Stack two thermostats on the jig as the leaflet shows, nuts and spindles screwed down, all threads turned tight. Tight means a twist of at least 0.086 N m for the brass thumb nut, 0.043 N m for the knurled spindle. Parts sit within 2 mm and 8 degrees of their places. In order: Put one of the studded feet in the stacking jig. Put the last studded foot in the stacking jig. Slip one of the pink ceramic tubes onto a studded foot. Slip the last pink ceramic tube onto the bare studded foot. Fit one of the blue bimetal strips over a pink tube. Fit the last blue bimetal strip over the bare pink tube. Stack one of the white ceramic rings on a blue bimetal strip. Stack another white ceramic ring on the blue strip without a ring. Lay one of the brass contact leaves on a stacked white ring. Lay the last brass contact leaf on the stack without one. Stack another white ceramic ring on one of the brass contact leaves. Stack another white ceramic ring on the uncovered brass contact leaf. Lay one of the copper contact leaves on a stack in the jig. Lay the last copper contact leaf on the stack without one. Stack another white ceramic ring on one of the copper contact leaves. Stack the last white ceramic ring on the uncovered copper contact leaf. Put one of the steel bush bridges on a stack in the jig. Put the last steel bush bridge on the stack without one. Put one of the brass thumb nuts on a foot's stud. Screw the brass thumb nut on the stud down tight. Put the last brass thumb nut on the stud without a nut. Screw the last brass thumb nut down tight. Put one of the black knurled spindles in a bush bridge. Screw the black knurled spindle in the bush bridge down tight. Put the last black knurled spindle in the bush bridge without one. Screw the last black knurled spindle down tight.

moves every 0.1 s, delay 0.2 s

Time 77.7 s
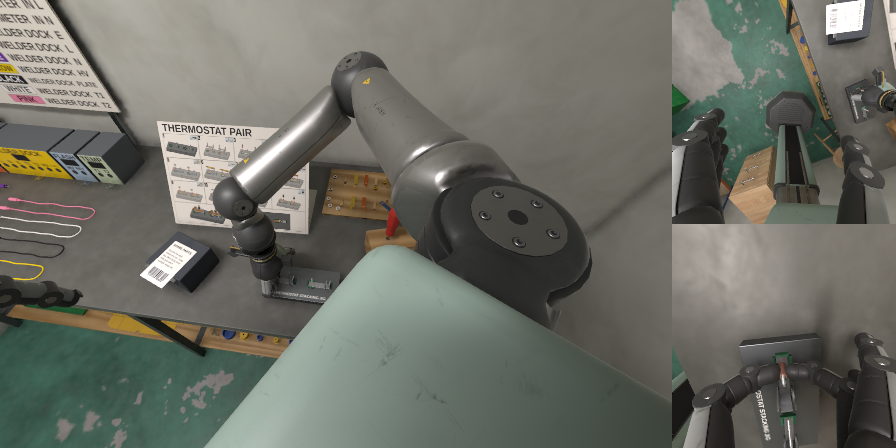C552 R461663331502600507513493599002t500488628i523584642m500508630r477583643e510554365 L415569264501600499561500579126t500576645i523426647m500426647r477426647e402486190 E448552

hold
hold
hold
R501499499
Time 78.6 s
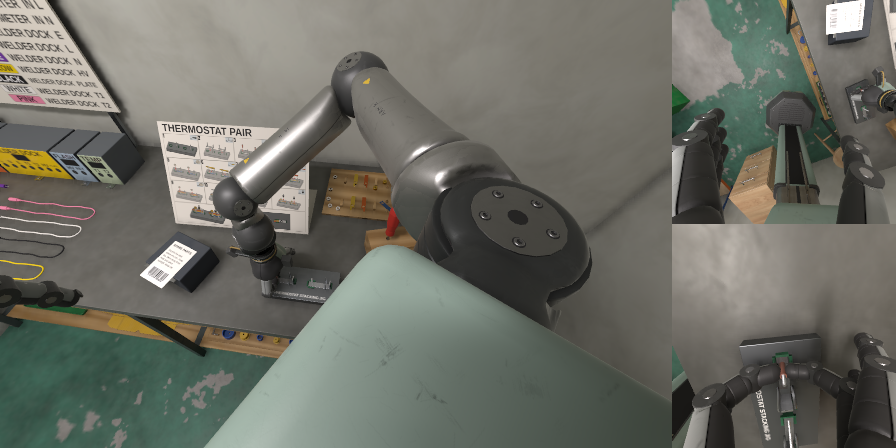C552 R461662331502600507513493599003t500488629i523583643m500508630r477583643e510554365 L415569264501600499561500579126t500576645i523426647m500426647r477426647e402486190 E448552

Rt500499499
Rt500499500m500501500
Rt500496500m500503500
Rt500493500i500507496m500507500r500507496
Rt500495500i500511493m500506500r500513492
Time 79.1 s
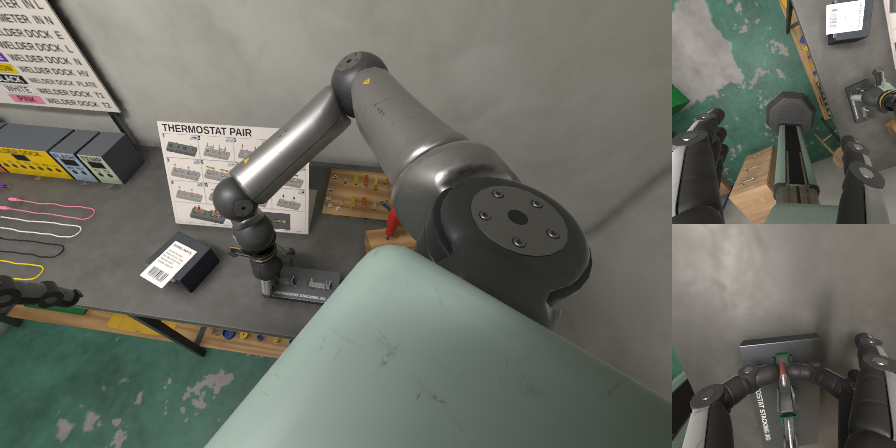C552 R461662331502600507513493599006t500487628i523584643m500510630r477583643e510554365 L415569264501600499561500579126t500576645i523426647m500426647r477426647e402486190 E448552

Rt500498501i500511493r500513491
Ri500508494m500501501r500512491
Rt500501500i500506495r500508493
Rr500506496
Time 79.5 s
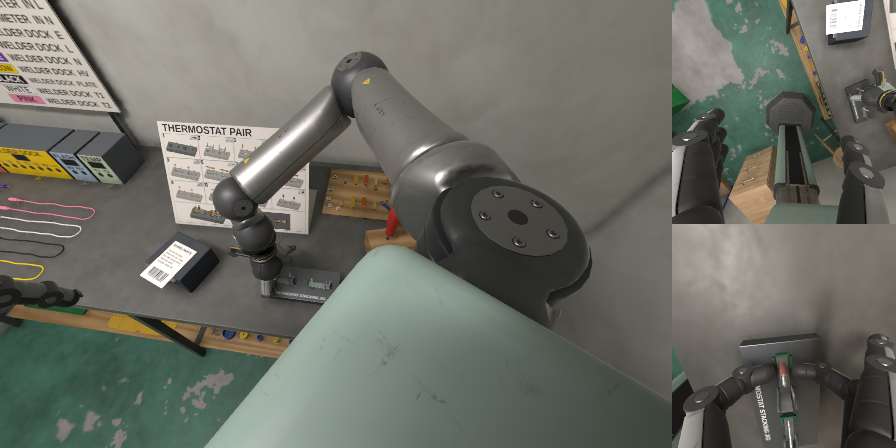C552 R461662331502600507513493599017t500482629i523595635m500516630r477595635e510554365 L415569264501600499561500579126t500576645i523426647m500426647r477426647e402486190 E448552

R501496499
R501491499i500504497r500502499
R500481499
R502474501500501500500i500504497
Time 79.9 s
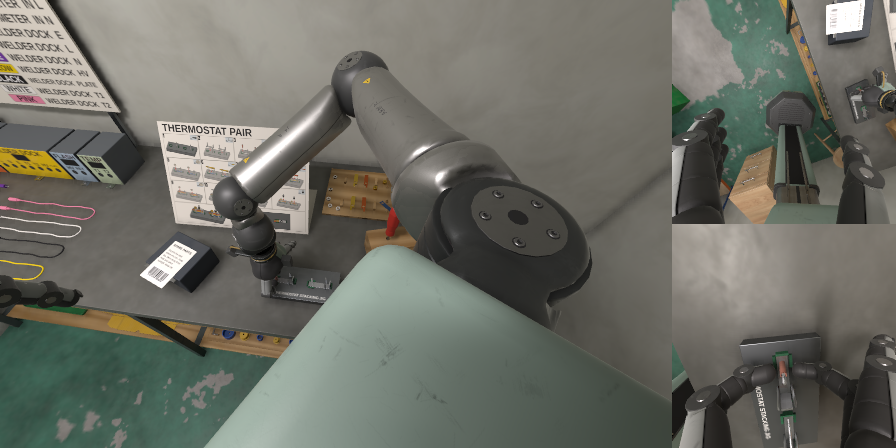C552 R461661331502600507513493599016t500482629i523597634m500516631r477602629e510554365 L415569264501600499561500579126t500576645i523426647m500426647r477426647e402486190 E448552

R510474511500505500500i500504497
R520479522499512500500
R532489535499519500500
R540497543499523500500
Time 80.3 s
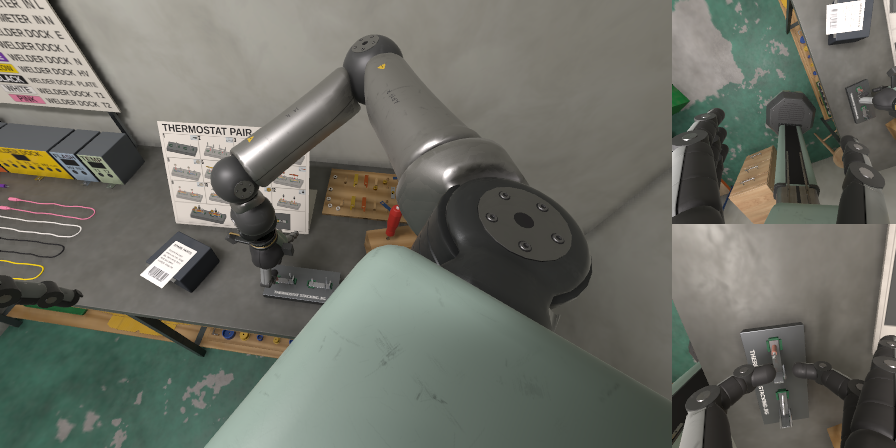C552 R464652334502600507519493598016t500482629i523601630m500516631r477602629e515549366 L415569264501600499561500579126t500576645i523426647m500426647r477426647e402486190 E448552

R546499547500525500500e561502499
R548499545500526500500e561500495
R548499541499526501500
R550499540500526501500
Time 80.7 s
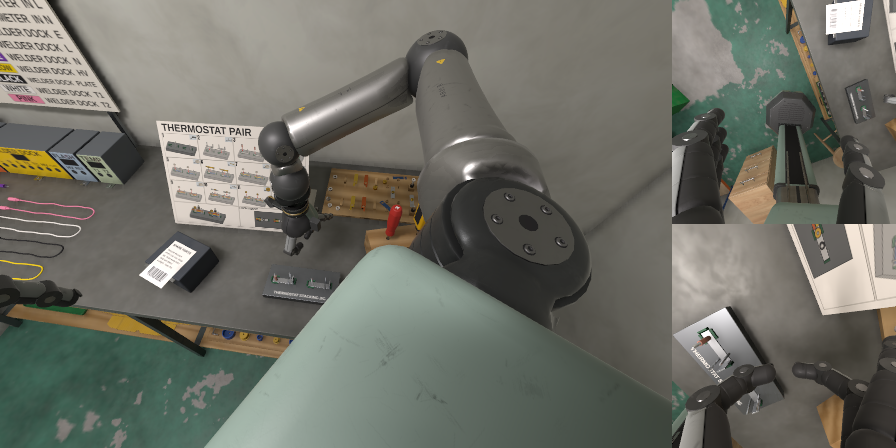C552 R481649352503600504551495586016t500482629i523602629m500516631r477602629e539547367 L415568264501600499561500579126t500576645i523426647m500426647r477426647e401486189 E448552

R552500537500526500500
R553499535500525500500
R554499532500521500500
R556499531500516500500
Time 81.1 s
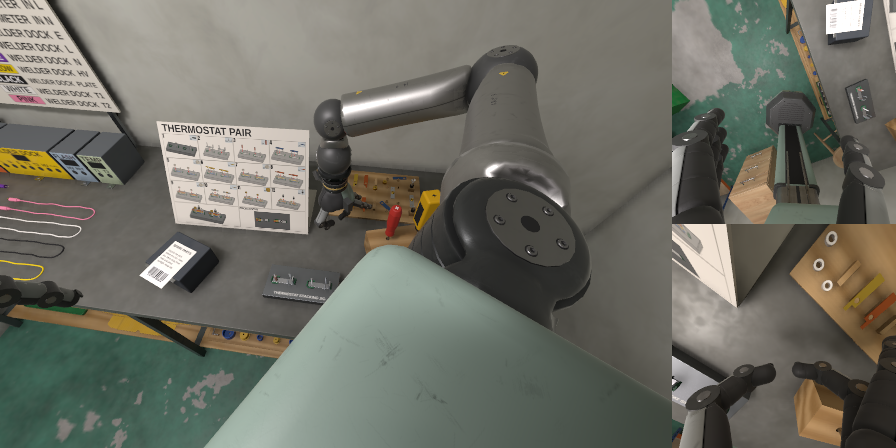C552 R503650370503600502581497559016t500482629i523603629m500516631r477602629e565551361 L415569264501600499561500579126t500576645i523426647m500426647r477426647e401486190 E448552

R557499527501508500500
R558499524
R557499522
R553502519
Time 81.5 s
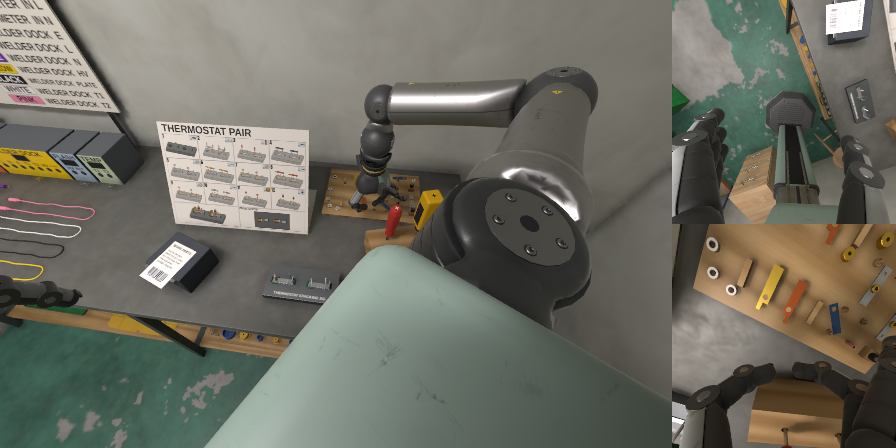C552 R527650383503600501591497542016t500482629i523603629m500516631r477602629e583554351 L415569264501600499561500579126t500576645i523426647m500426647r477426647e401486190 E448552

R543511514
R528519508
R514521504
R504519501
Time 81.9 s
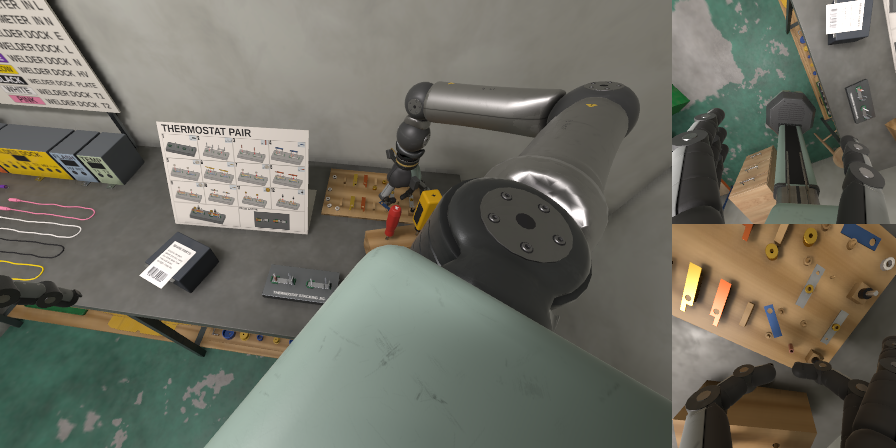C552 R547654391503600501590497543016t500482629i523603629m500516631r477602629e593555342 L415569264501600499561500579126t500576645i523426647m500426647r477426647e401486190 E448552

R500511499
R500503498
R500500498
hold
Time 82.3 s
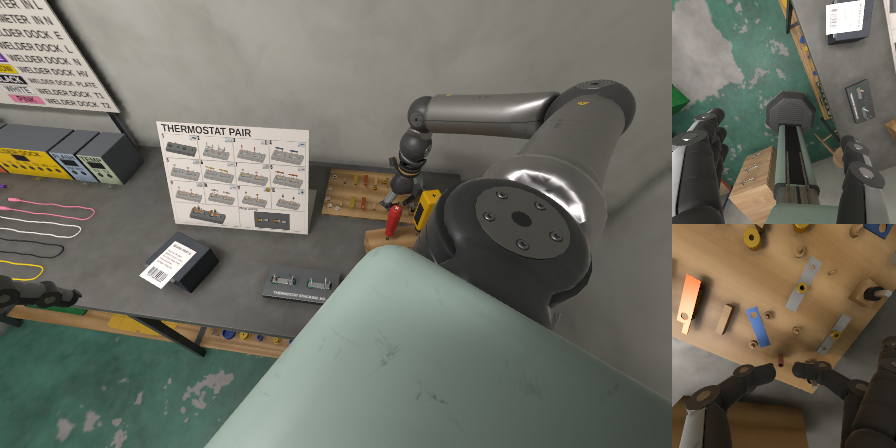C552 R550661392503600501590497543016t500482629i523603629m500516631r477602629e592555343 L415569264501600499561500579126t500576645i523426647m500426647r477426647e401486190 E448552

hold
hold
hold
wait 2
R500498498
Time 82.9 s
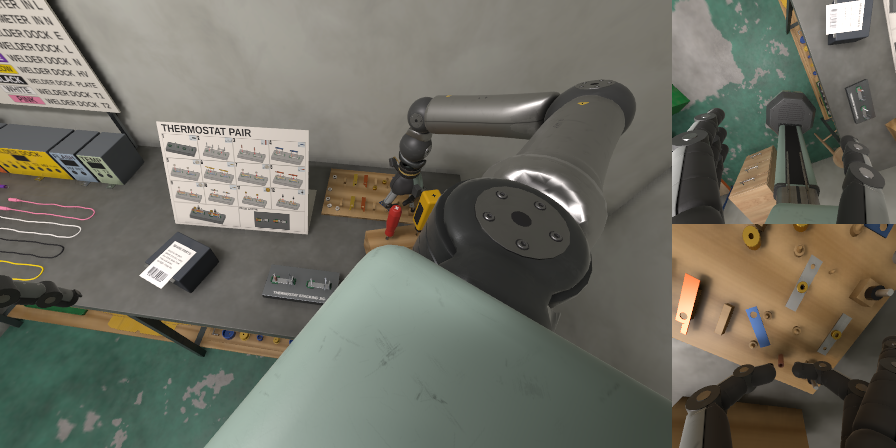C552 R550661392503600502590497543016t500482629i523603629m500516631r477602629e592555343 L415569264501600499561500579126t500576645i523426647m500426647r477426647e401486190 E448552

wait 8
R499500498
R499502498
R500502498500501500500
R500501498
R500502498
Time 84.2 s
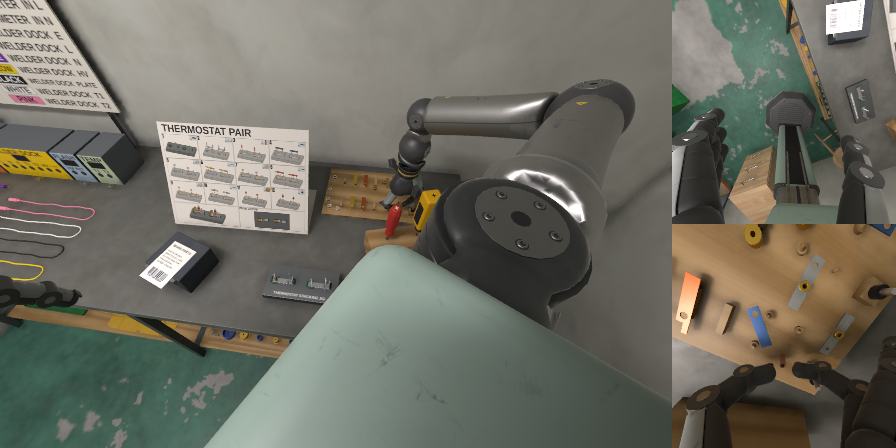C552 R549662391503600502590497542016t500482629i523603629m500516631r477602629e592555343 L415569264501600499561500579126t500576645i523426647m500426647r477426647e401486190 E448552

R500504498
R500506499
R500506499
R500504499
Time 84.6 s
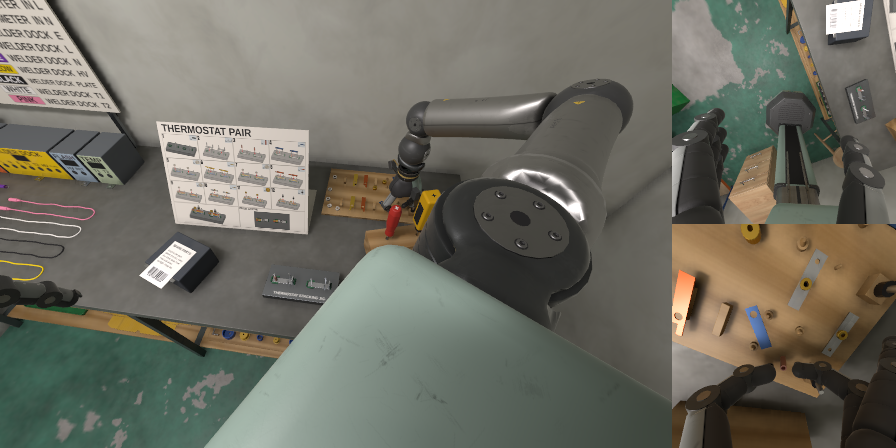C552 R549663391503600501591497542016t500482629i523603629m500516631r477602629e591555344 L415569264501600499561500579126t500576645i523426647m500426647r477426647e401486190 E448552

R500502499
hold
hold
hold
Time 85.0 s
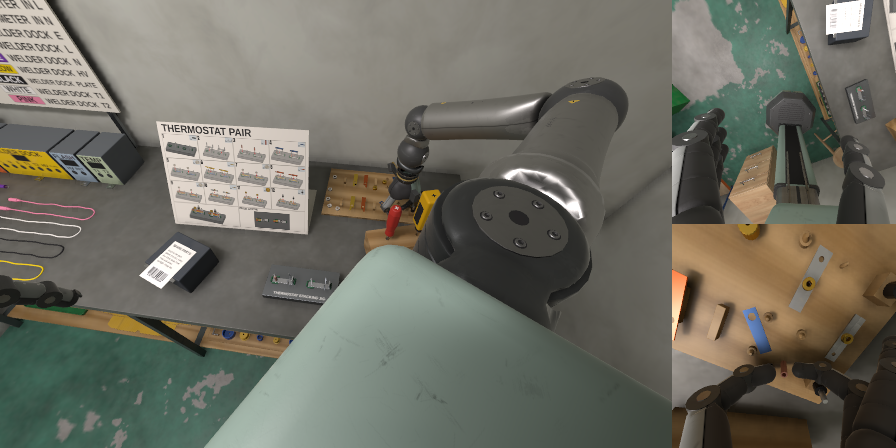C552 R549666391503600501591497542016t500482629i523603629m500516631r477602629e591555345 L415569264501600499561500579126t500576645i523426647m500426647r477426647e401486190 E448552

Rt500503501m500496500
Rt500505501m500495500
Rt500505500m500495500
Rt500504500m500495500
Rt500504500m500495500
Rt500504500m500495500
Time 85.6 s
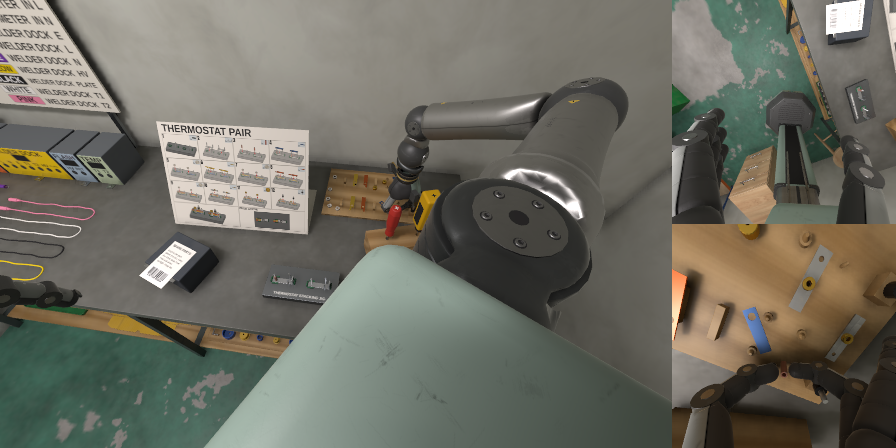C552 R549665391503600501591497542008t500486629i523603629m500512631r477602629e591555345 L415569264501600499561500579126t500576645i523426647m500426647r477426647e401486190 E448552

Rt500500499m500498499
Rt500501497i500496504m500495496r500498502
Ri500494505r500494505
Rt500504498i500494505m500494497r500492506
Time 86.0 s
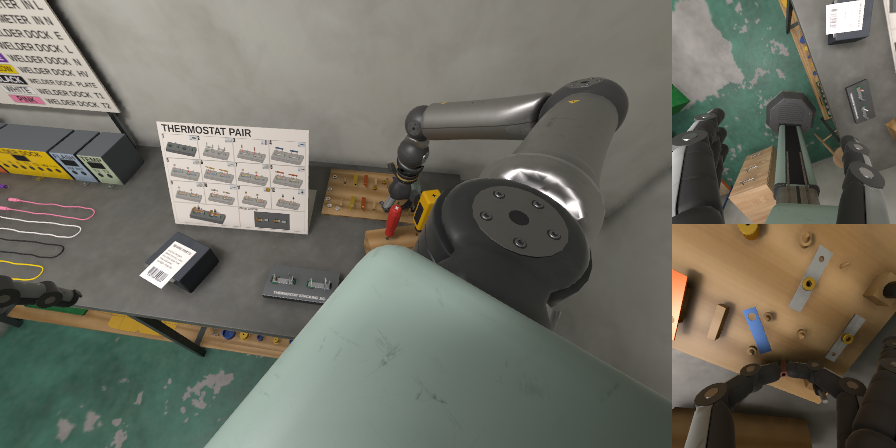C552 R549665391503600501591497542003t500488630i523603629m500509632r477602629e591555345 L415569264501600499561500579126t500576645i523426647m500426647r477426647e401486190 E448552

Ri500494505r500493506
Rt500503499i500494505r500494505
Ri500493505r500493504
R500497498i500497502r500497502
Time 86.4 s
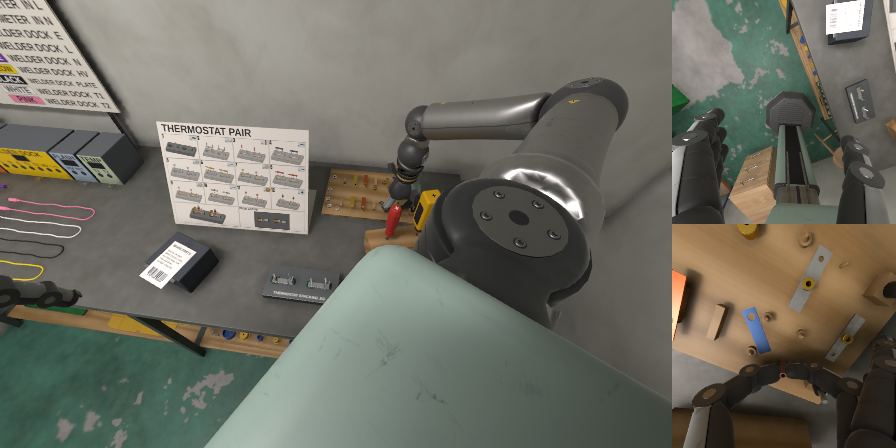C552 R549665391503600501591497542002t500488628i523596635m500508630r477595635e590555345 L415569264501600499561500579126t500576645i523426647m500426647r477426647e401486190 E448552

R500494498
R500487499i500498501
R500477499
R493469497500498500500i500497502
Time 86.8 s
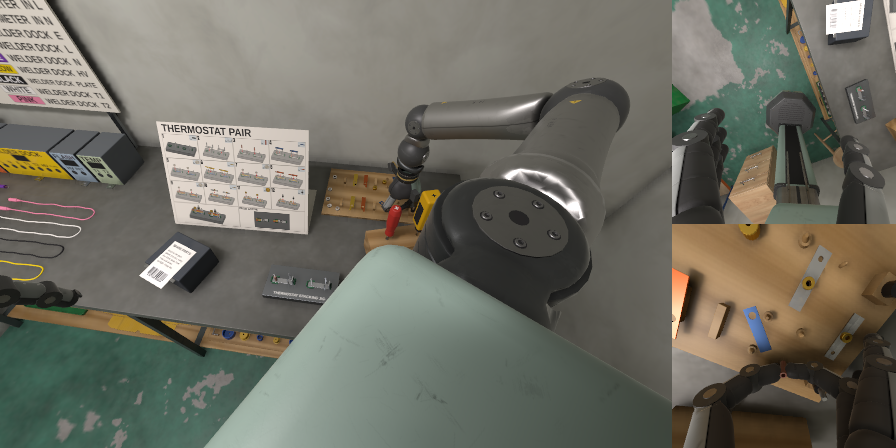C552 R549665391503600501591497542002t500488629i523591638m500508631r477587641e591555344 L415569264501600499561500579126t500576645i523426647m500426647r477426647e401486190 E448552

R480465495500494500500i500496502
R465469492500489500500
R450481487500485500500
R441491482500482500500i500497501
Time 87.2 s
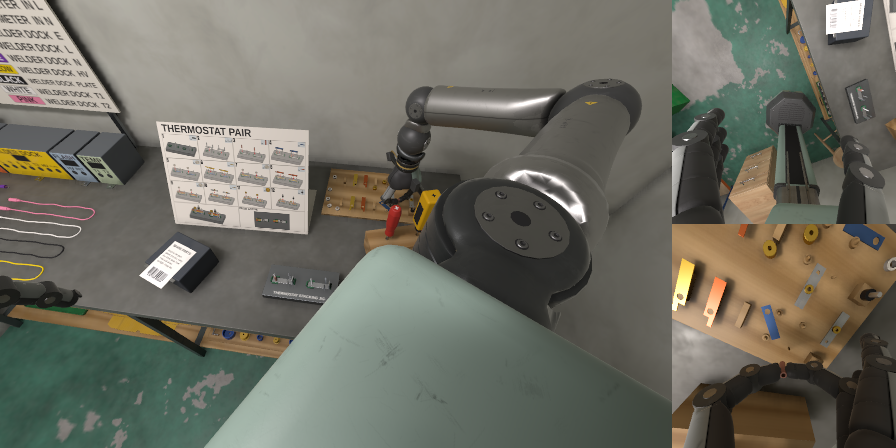C552 R545653391503600502589497545002t500488629i523587641m500508631r477587641e592554343 L415569264501600499561500579126t500576645i523426647m500426647r477426647e401486190 E448552

R440497477499482500500
R444498471499482500500
R448499465500482501500
R452499459500482501500
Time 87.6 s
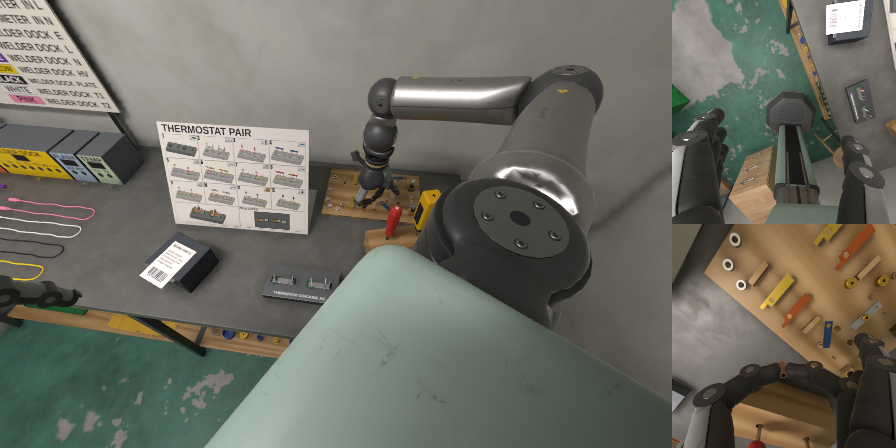C552 R522648384502600502575497566002t500488629i523583642m500508631r477587641e582553352 L415569264501600499561500579126t500576645i523426647m500426647r477426647e401486190 E448552

R456499454500482501500
R461499451500482501500e467499516
R466499447499482501500e465499514
R472499444499482501500e464498513
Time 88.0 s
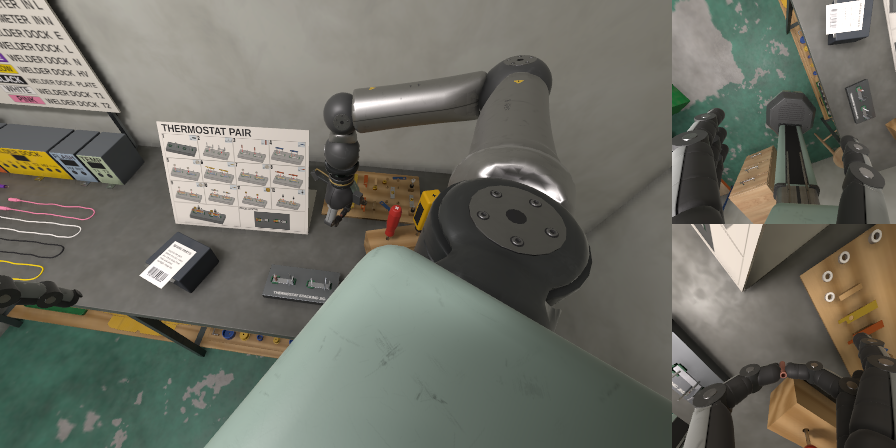C552 R501648367501600503554497584002t500488629i523582643m500508631r477587641e568553360 L415569264501600499561500579126t500576645i523426647m500426647r477426647e401486190 E448552

R478500443500482501500e464501511
R484499447500484501500e463500509
R489500453499486500500e462494508
R493503466499490500500e469493506
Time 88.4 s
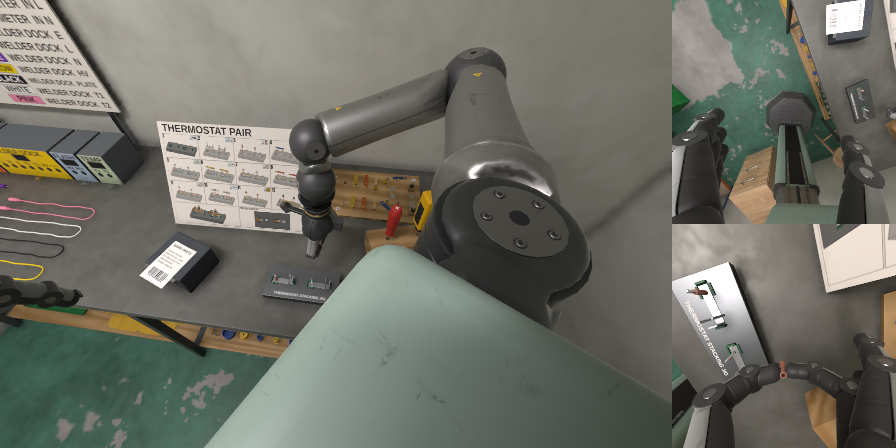C552 R488648344499600503530498595002t500488629i523583643m500508631r477587641e553553365 L415569264501600499561500579126t500576645i523426647m500426647r477426647e401486190 E448552

R496509478499494500500
R499511488
R500507495500499500500
hold
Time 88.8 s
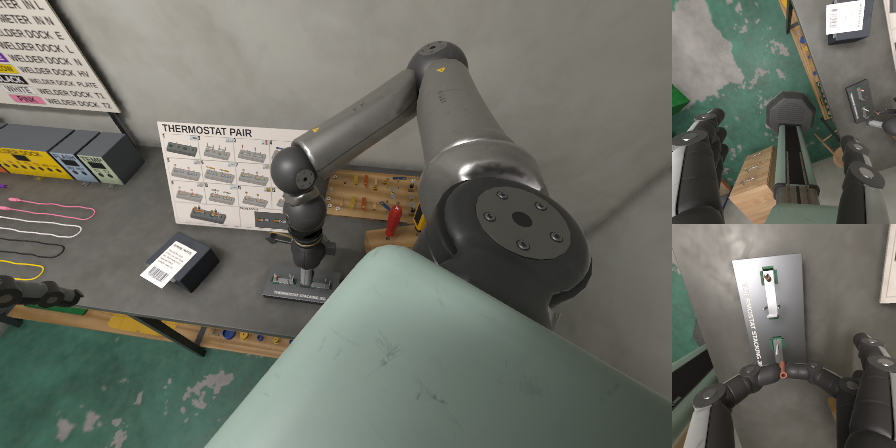C552 R485650329499600502514499599002t500488629i523583643m500508631r477587641e540552368 L415569264501600499561500579126t500576645i523426647m500426647r477426647e402486190 E448552

hold
hold
hold
hold
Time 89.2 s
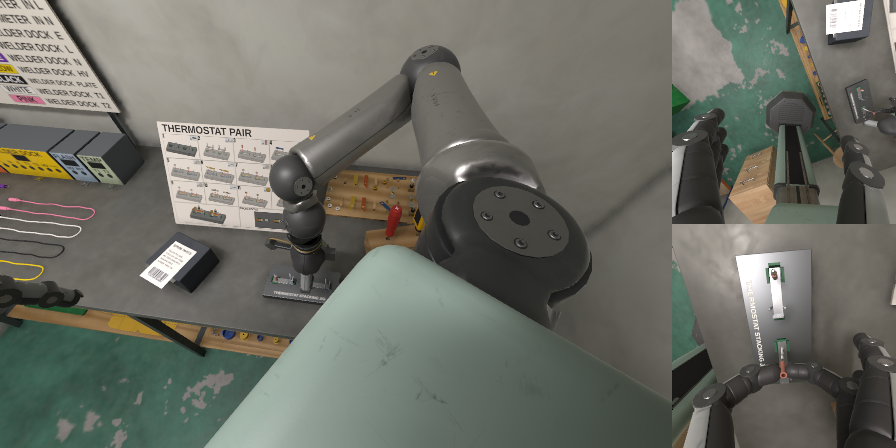C552 R485652328499600502513499599002t500488629i523583643m500508631r477587641e538553368 L415569264501600499561500579126t500576645i523426647m500426647r477426647e401486190 E448552

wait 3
R501500499
R501500499501500500500
R500500499
R500500498502500500500
R500501498
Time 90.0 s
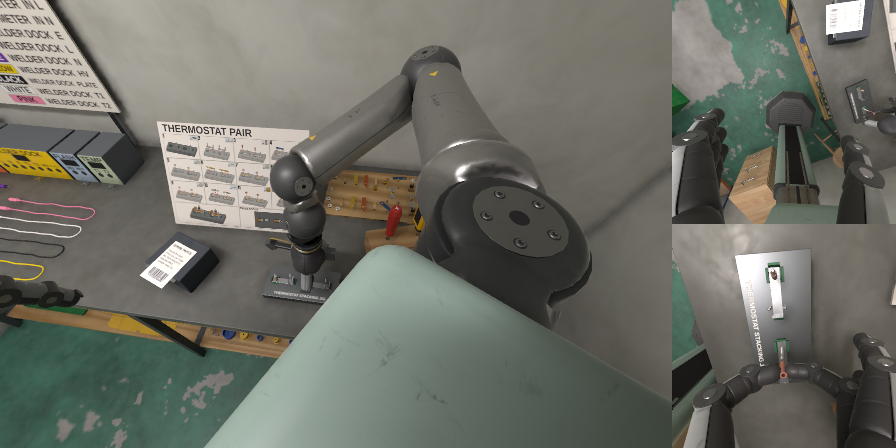C552 R485652328499600502513498599002t500488629i523583643m500508631r477587641e538553368 L415569264501600499561500579126t500576645i523426647m500426647r477426647e401486190 E448552

R500501498502500500500
Rt500502499m500494496
R501500499502500500500
hold
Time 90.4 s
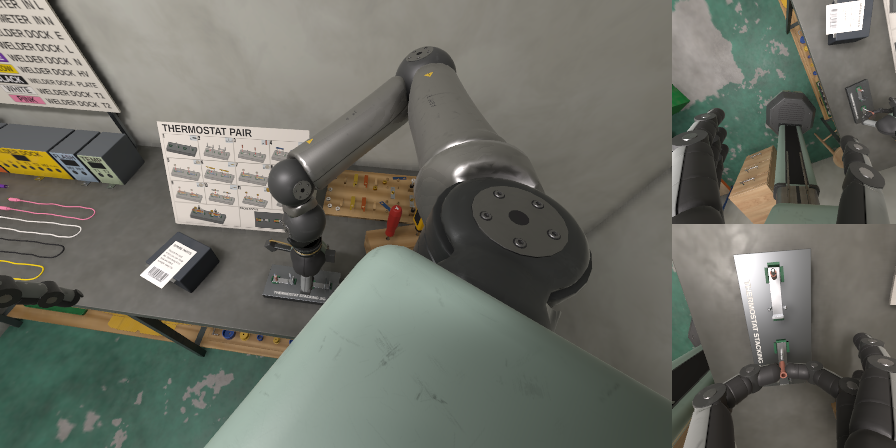C552 R485653328499600504513496599002t500488629i523583643m500508631r477587641e536553368 L415569264501600499561500579126t500576645i523426647m500426647r477426647e401486190 E448552

R500500499502500500500
R500500499
R500501499502500500500
R501501499
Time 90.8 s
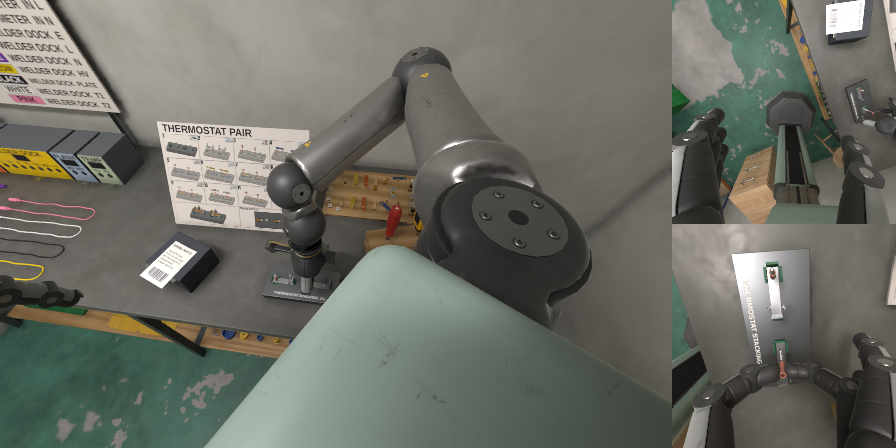C552 R485653328499600507513493599002t500488629i523583643m500508630r477587641e535553368 L415569264501600499561500579126t500576645i523426647m500426647r477426647e401486190 E448552

R501501499
R500501499
R500502499
hold
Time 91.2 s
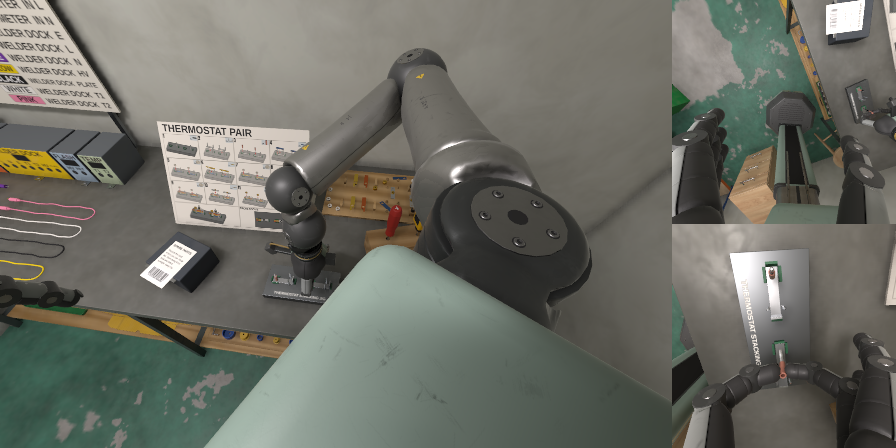C552 R485654328499600509513492599002t500488629i523583643m500508630r477587641e534554368 L415569264501600499561500579126t500576645i523426647m500426647r477426647e401486190 E448552

R501501498
R501502498
R500503499
R500504499
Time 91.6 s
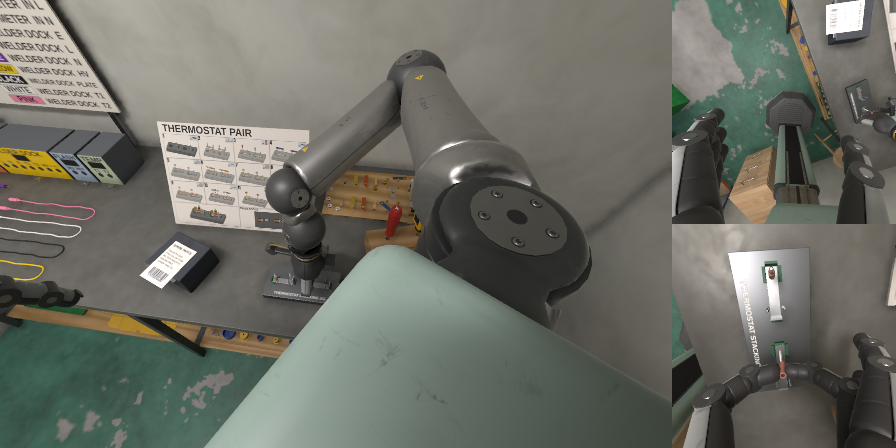C552 R485655328499600509513492599002t500488629i523583643m500508630r477587641e533554368 L415569264501600499561500579126t500576645i523426647m500426647r477426647e401486190 E448552

R500505499
R500505499
R500505499
R501505499
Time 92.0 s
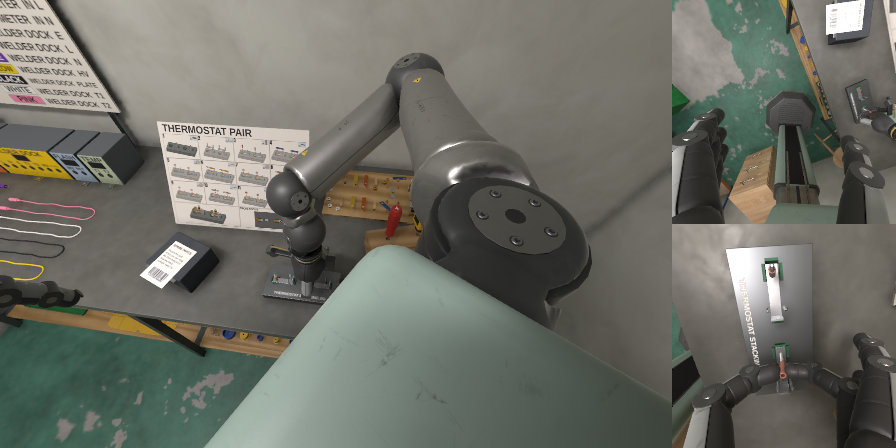C552 R485657328499600508513492599002t500488629i523583643m500508630r477587641e533556368 L415569264501600499561500579126t500576645i523426647m500426647r477426647e401486190 E448552

R501505499
R500505499
R500505499
R500504499
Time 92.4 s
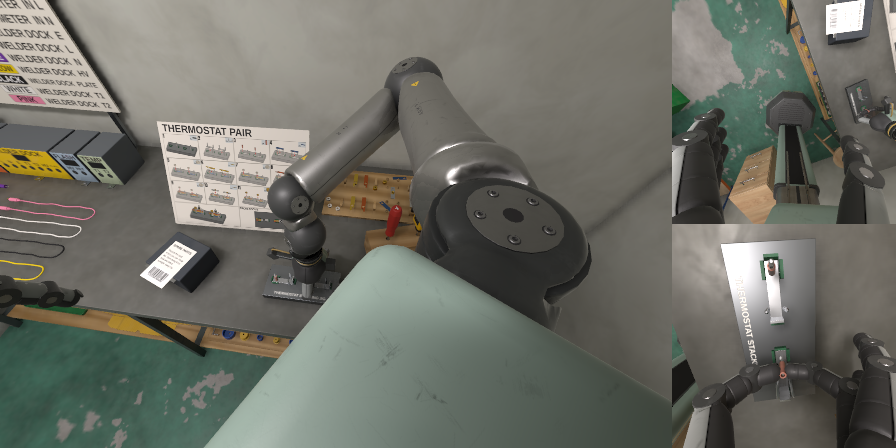C552 R485659328499600508513492599002t500488629i523583643m500508630r477587641e533557368 L415569264501600499561500579126t500576645i523426647m500426647r477426647e401486190 E448552

R500504499
R501505499
R501505499
R500503499
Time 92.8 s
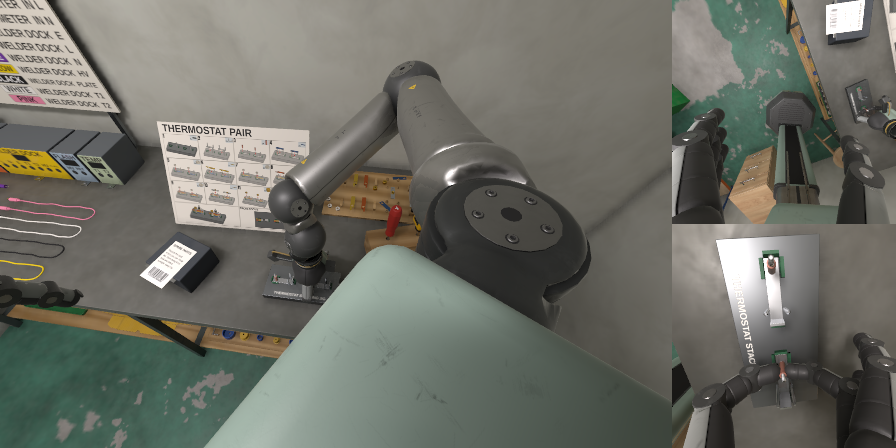C552 R485662328499600508513492599002t500488629i523583643m500508630r477587641e532558368 L415569264501600499561500579126t500576645i523426647m500426647r477426647e401486190 E448552

R500499499
R501498499
hold
hold
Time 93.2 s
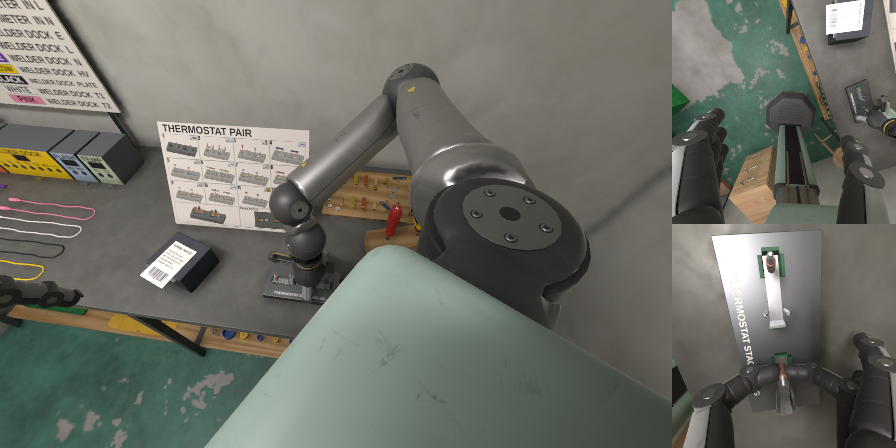C552 R485663328499600509513492599002t500488629i523583643m500507629r477587641e532559368 L415569264501600499561500579126t500576645i523426647m500426647r477426647e401486190 E448552

hold
Rt500503499m500495498
Rt500502499m500497499r500503498
Rt500501500m500499500r500501499
Rt500499500m500500499r500501500
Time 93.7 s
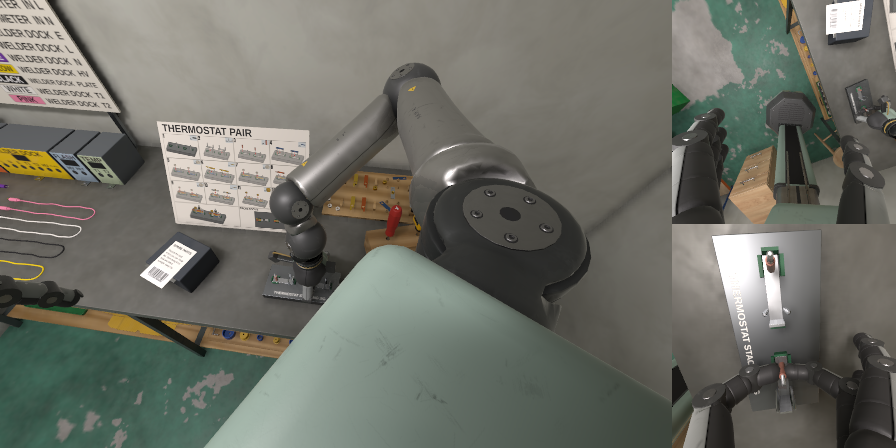C552 R485663328499600508513492599002t500488629i523583643m500508630r477587641e532559368 L415569264501600499561500579126t500576645i523426647m500426647r477426647e401486190 E448552

Rm500500499
Rt500499500m500501500
Rt500498500m500501500r500501500
Rt500496500m500503500r500498501
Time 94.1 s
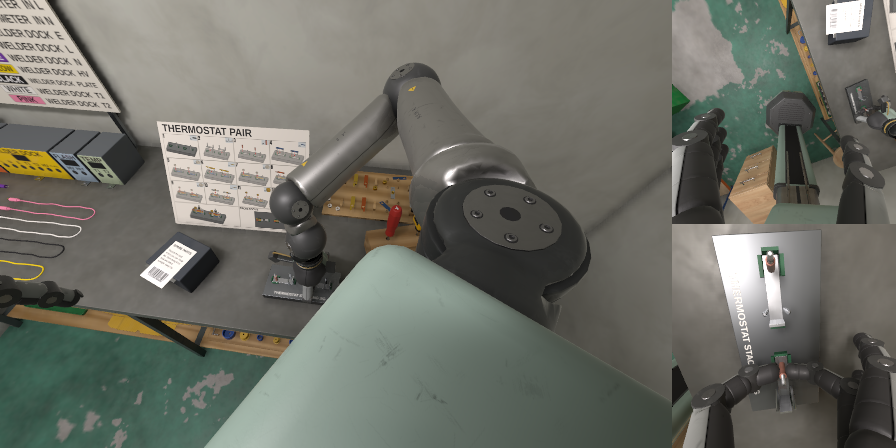C552 R485663328499600508513492599004t500487629i523583643m500509630r477587641e532559368 L415569264501600499561500579126t500576645i523426647m500426647r477426647e401486190 E448552

R500499498t500494500i500507496m500507500r500505497
Rt500496500i500514492r500506496
R500499499t500499500i500515490m500504501r500514490
Ri500511492r500509493
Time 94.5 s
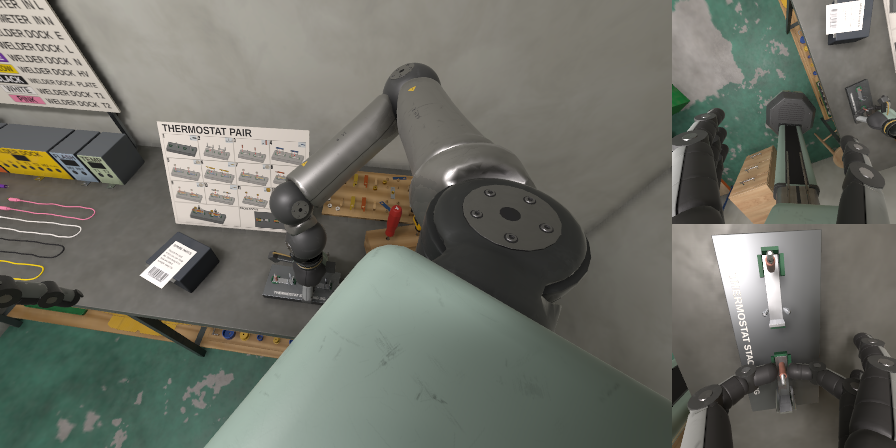C552 R485663328499600508513492599011t500483629i523584642m500512630r477585642e532559368 L415569264501600499561500579126t500576645i523426647m500426647r477426647e401486190 E448552

Ri500507494
R500498499r500506495
R501495499i500503498r500506495
R501491499
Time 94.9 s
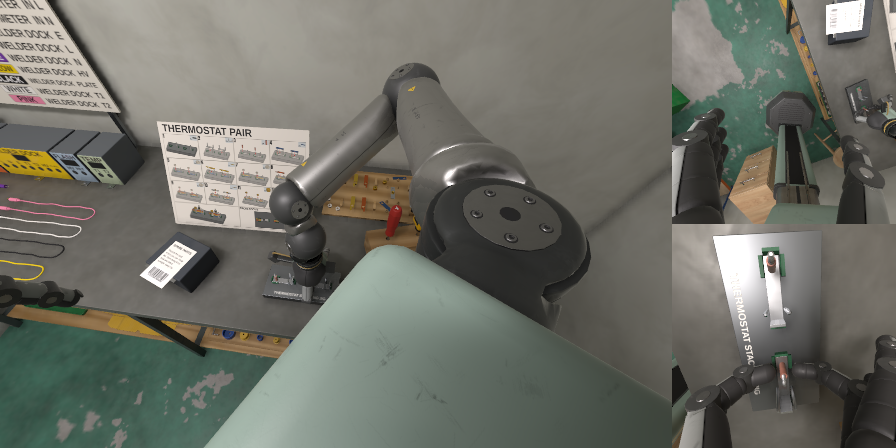C552 R485663328499600508513492599016t500482629i523600632m500516631r477597634e532559368 L415569264501600499561500579126t500576645i523426647m500426647r477426647e401486190 E448552

R500481499
R500473500500503500500e500479502
R501474507500515500500e502476501
R500480515499529500500e508483500
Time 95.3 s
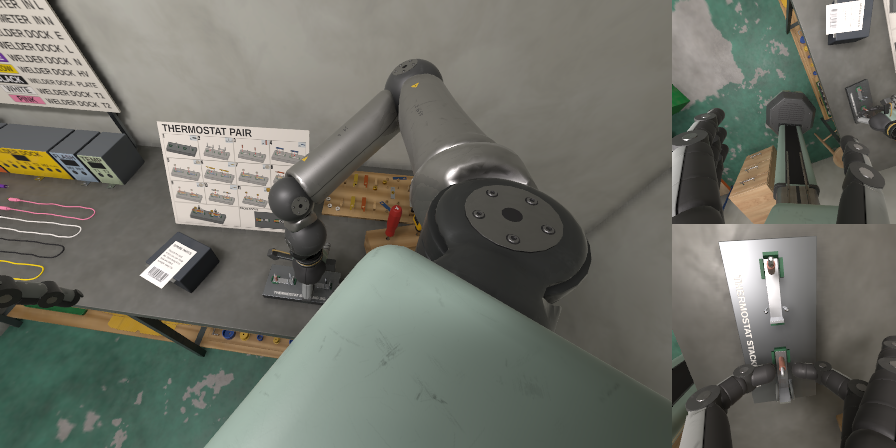C552 R485658328499600508514492599016t500482629i523603629m500516631r477602630e533557368 L415569264501600499561500579126t500576645i523426647m500426647r477426647e401486190 E448552

R501490521499539500500e512491499
R502497525499545500500
R503499526499547500500
R504499527499549501500
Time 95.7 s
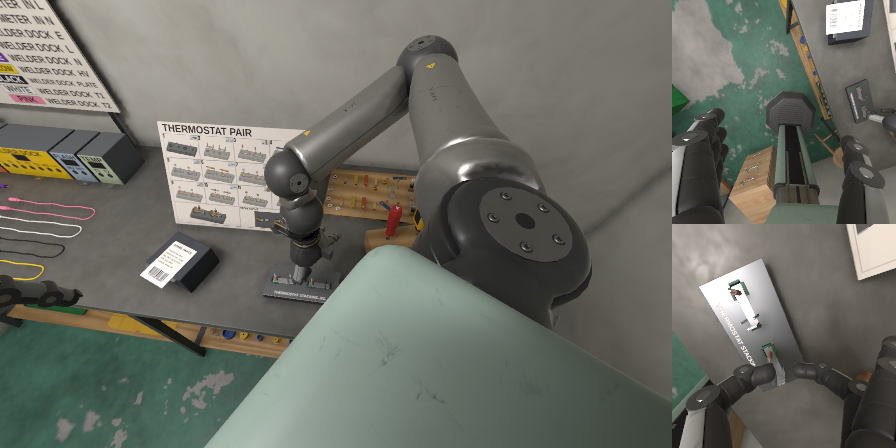C552 R485650334502600508550493586016t500482629i523603629m500516631r477602630e537549368 L415569264501600499561500579126t500576645i523426647m500426647r477426647e401486190 E448552

R505499526499548501500
R506499525500548501500
R507499525500548501500e515499497
R508499525500548501500
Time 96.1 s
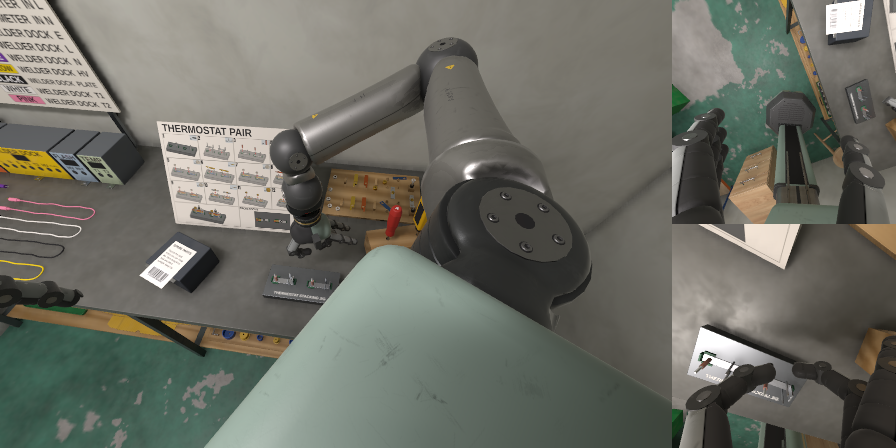C552 R487650345505600503595494531016t500482629i523602629m500516631r477602630e545550367 L415569264501600499561500579126t500576645i523426647m500426647r477426647e401486190 E448552

R509499524500548501500
R510499524500548502500
R511499523501547502500
R512499523501547501500
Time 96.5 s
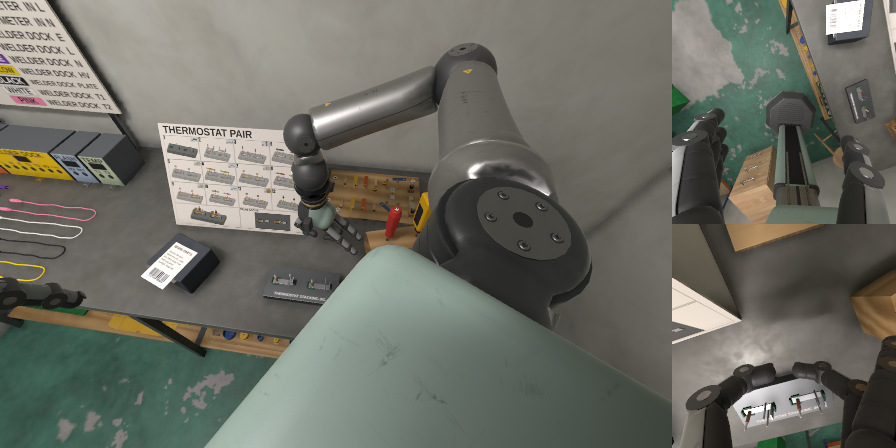C552 R490651357505600499591495459016t500482629i523602629m500516631r477602630e553551365 L415570264501600499561500579126t500576645i523426647m500426647r477426647e401487190 E448552

R513498522501548501500
R514499521501548501500
R516499521501549501500
R517499521501549501500
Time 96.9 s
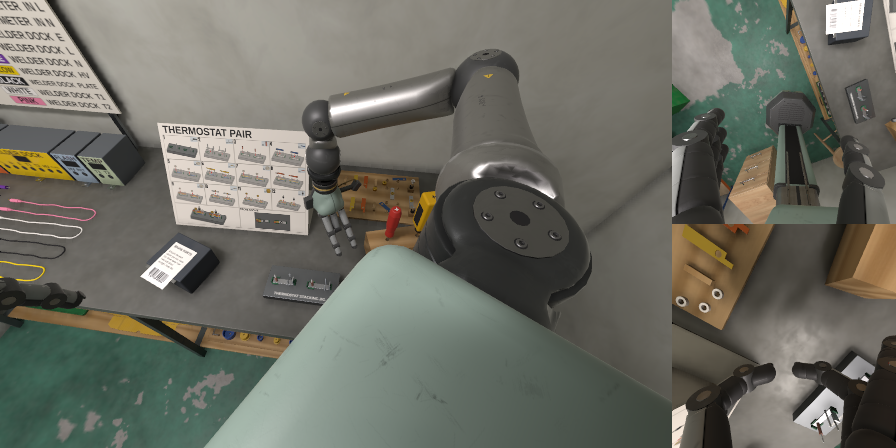C552 R495651367502600497542497409016t500482629i523602629m500516631r477602630e560553363 L415570264501600499561500579126t500576645i523426647m500426647r477426647e401487190 E448552

R519499519501548500500
R520499518501548500500
R521498518501549500500
R526499518501544500500
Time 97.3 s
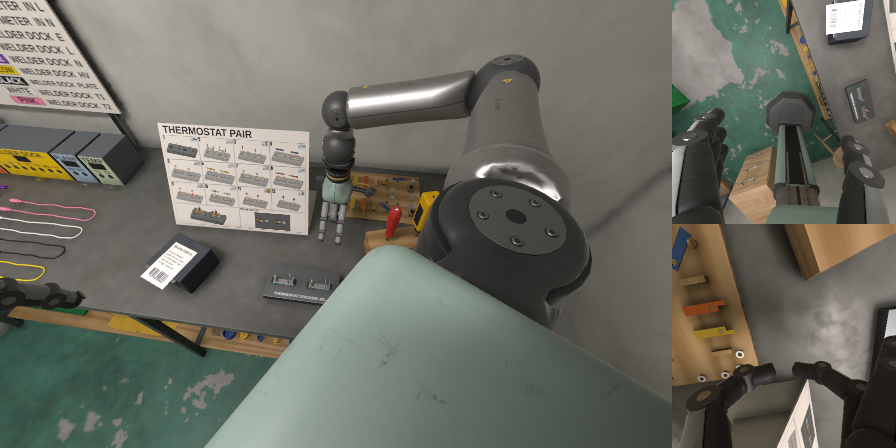C552 R502651376500600498471498404016t500482629i523602629m500516631r477602630e567553360 L415570264501600499561500579126t500576645i523426647m500426647r477426647e401487190 E448552

R539499524501528500500
R551499528500511500500
R558500527e527503482
R555504521e523504483
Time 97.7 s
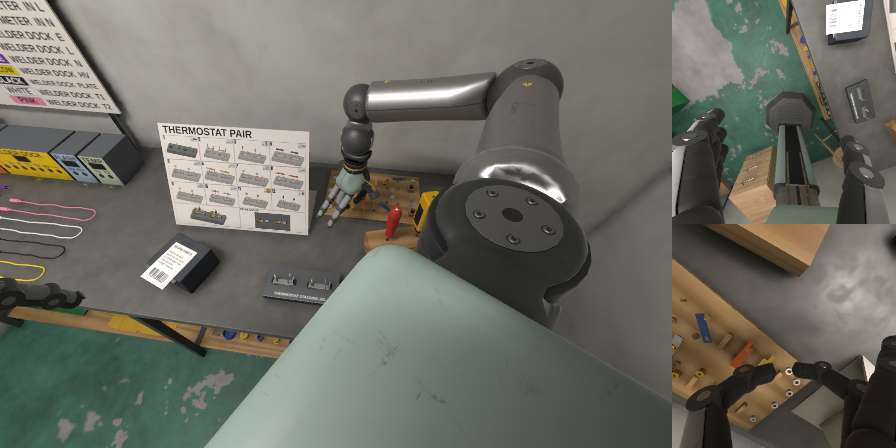C552 R514651386499600500421499438016t500482629i523602629m500516631r477602630e576553356 L415570264501600499561500579126t500576645i523426647m500426647r477426647e401487190 E448552

R542515513e513503490
R527524507e503502497
R513525502
R505521500
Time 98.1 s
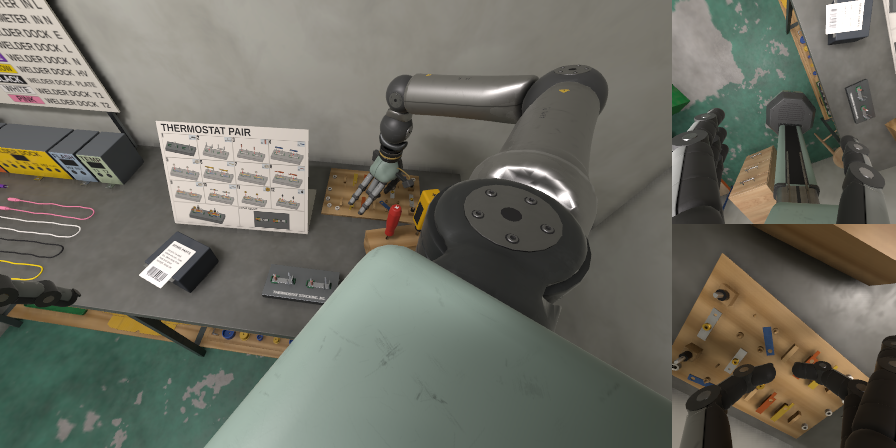C552 R536653396499600499420499440016t500482629i523602629m500516631r477602630e585553349 L415568264500600499561500579126t500576645i523426647m500426647r477426647e401486190 E448552

R501512499
R500504498
hold
hold
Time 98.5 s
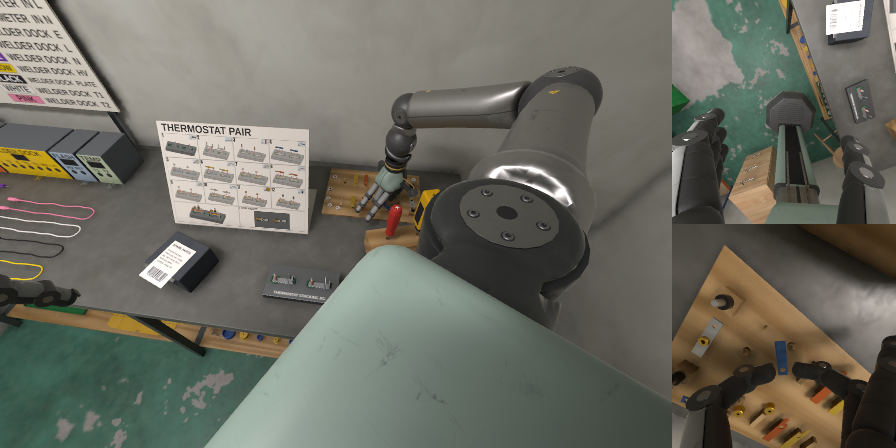C552 R540662397499600499420499440016t500482629i523602629m500516631r477602630e584554350 L415569264501600499561500579126t500576645i523426647m500426647r477426647e401486189 E448552

hold
hold
hold
hold
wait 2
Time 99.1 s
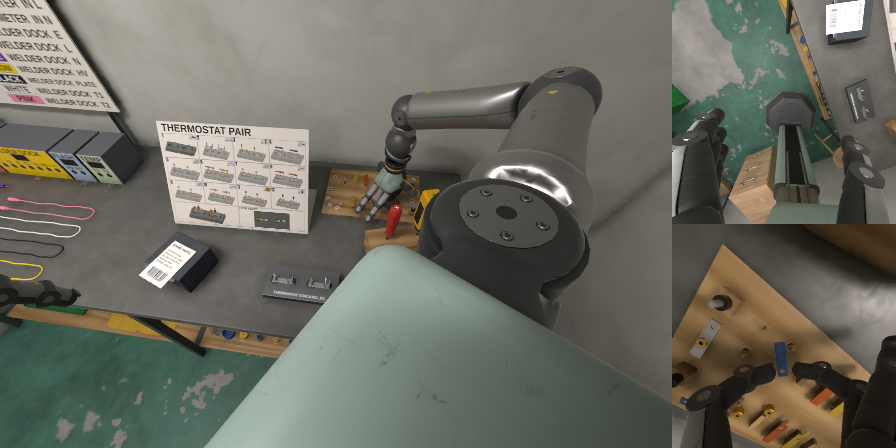C552 R540662397499600499420499440016t500482629i523602629m500516631r477602630e584554350 L415568264501600499561500579126t500576645i523426647m500426647r477426647e401486190 E448552

hold
R501500499
R501501500
R501502500
R501502499
R501502499
R501503499
